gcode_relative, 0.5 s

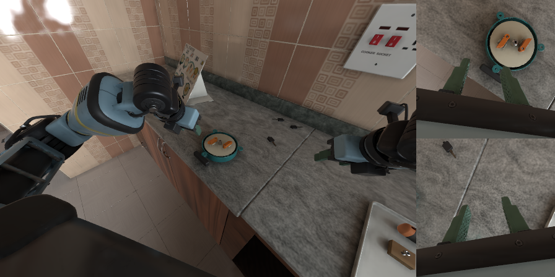R 512 -221 149, 51 3 -86, 7 -100 0, 50. L 515 188 153, 52 -8 -85, -13 -99 1, 50. Base. Head 17 43. Camera 191 25 444, 70 22 -68, 30 -95 0

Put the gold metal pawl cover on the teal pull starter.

M100 (base) -54.7 -53.1 -15.9
